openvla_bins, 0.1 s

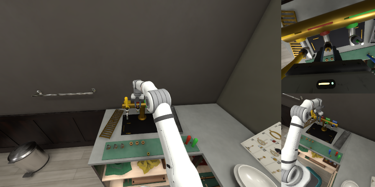R -26 115 879, 0 85 53, 100 5 -8, 30. Base. Camera 806, 0 -85 -53

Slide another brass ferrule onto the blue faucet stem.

130 127 118 128 127 127 69 128 128 128
